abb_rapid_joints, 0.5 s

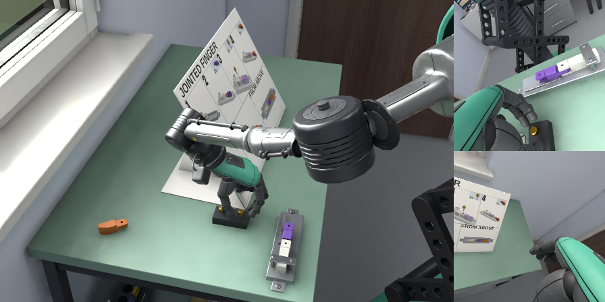R joints 117 14 -78 114 -100 103 -83, 357 73 400, 0 0 -100, 100 0 0, 96, tips 15 -12 123, 21 106 124, 4 106 125, -13 107 122, -28 104 102. L joints 16 78 -33 79 113 -89 -130, 307 470 33, 0 -1 -100, 48 88 -1, 27, tips 15 -26 124, 24 -68 126, 6 -68 125, -10 -40 66, -22 -39 60. Torso joints 273. Base. Camera -305 963 779, 64 -47 -61, -58 -81 2
T_ROB_R: MoveAbsJ [117.2,13.9,-78.0,114.1,-100.4,103.5,-82.7], vmax, fine, tool0;
T_ROB_R: g_MoveTo 96.0;
T_ROB_R: Set_thumb [14.9,-12.0,123.1];
T_ROB_R: Set_index [21.1,105.6,124.2];
T_ROB_R: Set_middle [3.9,106.3,125.3];
T_ROB_R: Set_ring [-12.6,106.7,121.6];
T_ROB_R: Set_little [-28.2,104.3,102.2];
T_ROB_L: MoveAbsJ [15.7,78.2,-32.8,79.4,112.5,-89.0,-129.7], vmax, fine, tool0;
T_ROB_L: g_MoveTo 26.9;
T_ROB_L: Set_thumb [14.9,-25.9,124.4];
T_ROB_L: Set_index [23.5,-68.0,125.6];
T_ROB_L: Set_middle [6.0,-67.5,125.1];
T_ROB_L: Set_ring [-9.9,-39.9,66.1];
T_ROB_L: Set_little [-21.5,-38.7,59.7];
Set_torso [272.9];
Set_base [0.0,0.0,0.0];

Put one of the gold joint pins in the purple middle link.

T_ROB_L: MoveAbsJ [15.4,78.7,-32.7,79.6,112.8,-88.8,-129.9], vmax, fine, tool0;
T_ROB_L: g_MoveTo 25.3;
T_ROB_L: Set_thumb [14.9,-28.4,124.4];
T_ROB_L: Set_index [23.5,-65.0,125.6];
T_ROB_L: Set_middle [6.0,-65.0,125.1];
T_ROB_L: Set_ring [-9.9,-40.0,65.6];
T_ROB_L: Set_little [-21.3,-38.6,59.8];
